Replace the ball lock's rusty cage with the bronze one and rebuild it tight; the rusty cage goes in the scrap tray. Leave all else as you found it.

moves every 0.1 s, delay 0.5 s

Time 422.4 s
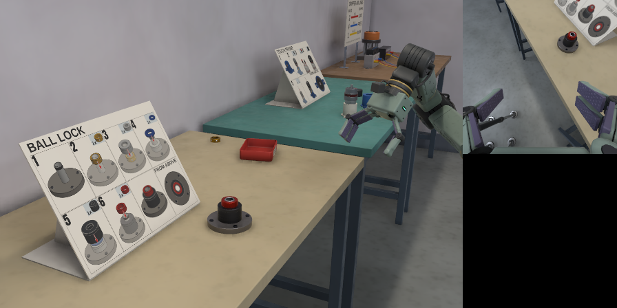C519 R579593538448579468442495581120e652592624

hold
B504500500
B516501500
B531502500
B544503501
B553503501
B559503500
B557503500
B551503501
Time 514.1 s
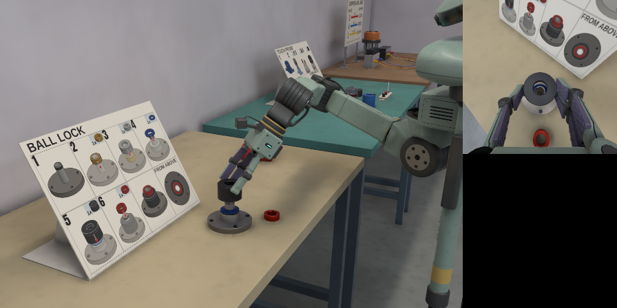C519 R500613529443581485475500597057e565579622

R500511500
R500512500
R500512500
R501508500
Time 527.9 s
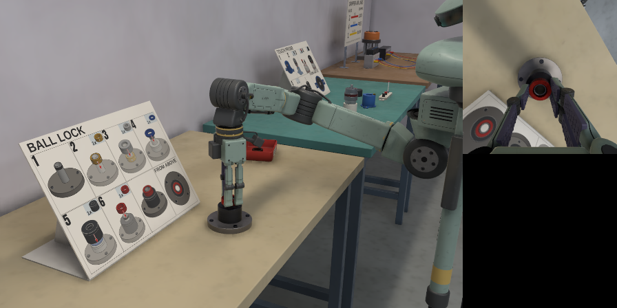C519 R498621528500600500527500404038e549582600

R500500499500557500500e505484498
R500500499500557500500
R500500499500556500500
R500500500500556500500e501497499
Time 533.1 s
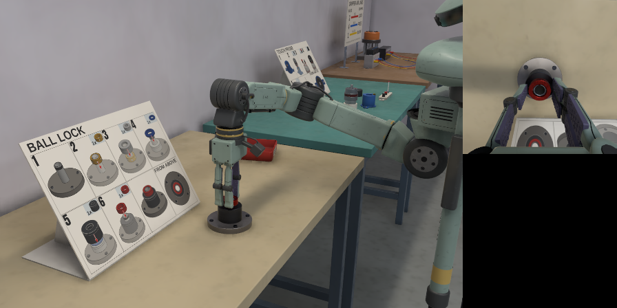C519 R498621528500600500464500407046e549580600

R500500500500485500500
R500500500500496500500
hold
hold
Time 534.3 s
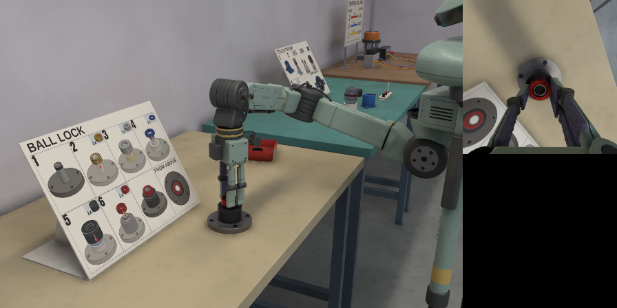C519 R498621528500600500544500410038e549581600

R500500500500556500500
R500500500500556500500
R500500500500556500500e501497499
R500500500500556500500
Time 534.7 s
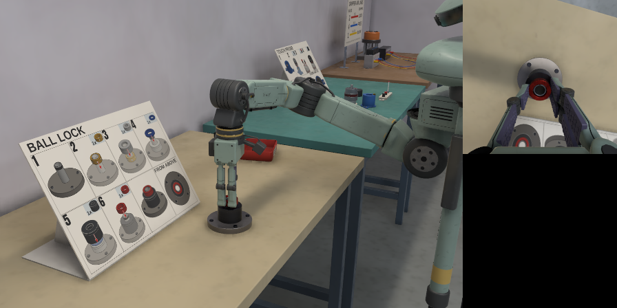C519 R498621528500600500464500407038e551576600

R500500500500556500500e499501499
R500500500500557500500e498503500
R500500500500555500500
R500500500500556500500e499500499
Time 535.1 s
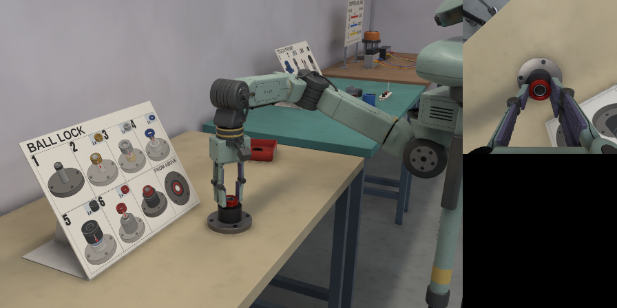C519 R498621528500600500407500464038e553571599

R500500500500556500500
R500500500500555500500e501498499
R500500500500556500500e499503500
R500500500500556500500
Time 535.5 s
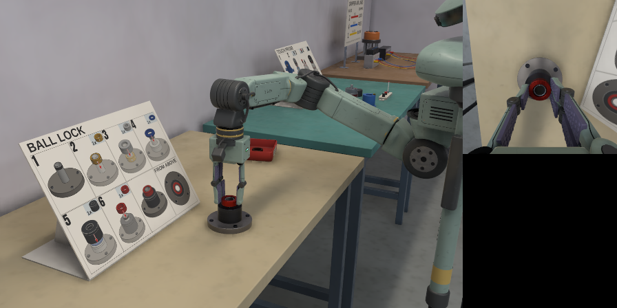C519 R498621528500600500410500544038e553571599

R500500500500557500500e499503501
R500500500500556500500
R500500500500556500500e500499500
R500500500500557500500e499503501
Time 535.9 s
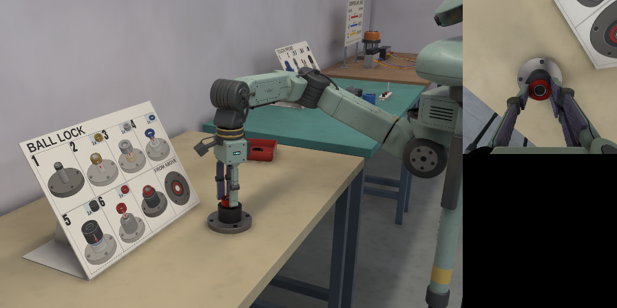C519 R498621528500600500471500596038e553570599

R500500500499557500500
R500500500500557500500
R500500500500557500500e502496499
R500500500500553500515e499503501
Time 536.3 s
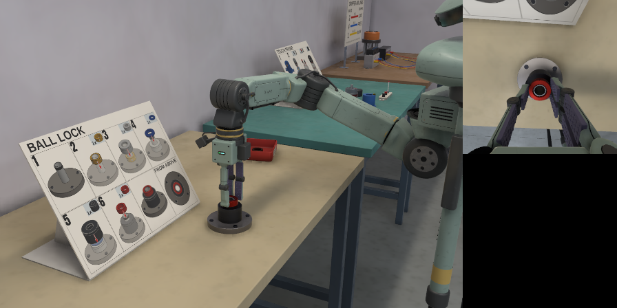C519 R498621528500600500551500586038e553571599

R500500500500533500508
hold
R500501500500502500500
R500501500500496500500
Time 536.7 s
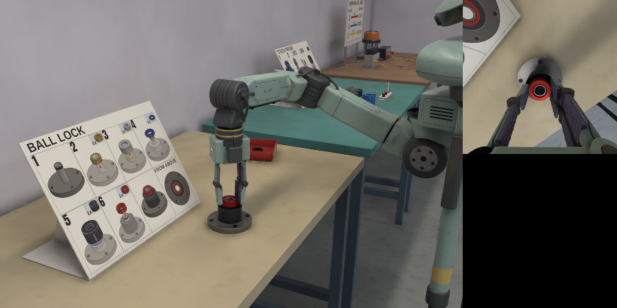C519 R498621528500600500598500521038e554569599

R500500500500477500500
R500499500500456500500
R500500500500446500500
R500500500500444500500
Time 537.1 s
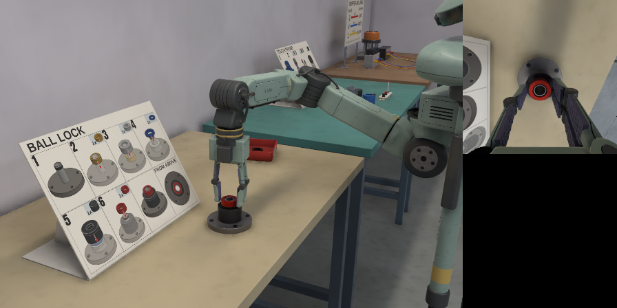C519 R498621528500600500596500470046e553569599

R500500500500444500500e494516501
R500500500500443500500
R500501500500444500500
R500500500500444500500
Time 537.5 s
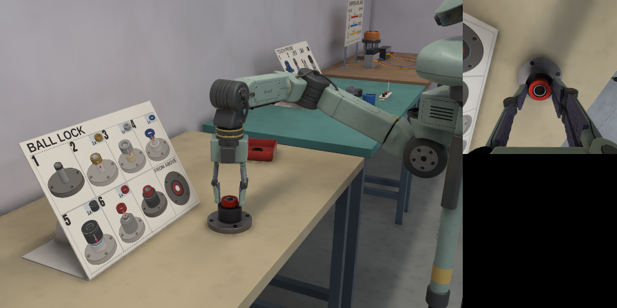C519 R498621528500600500600500502046e553571599

R500500500500445500500
R500500500500444500500
R500500500500445500500e501498500
R500500500500444500500
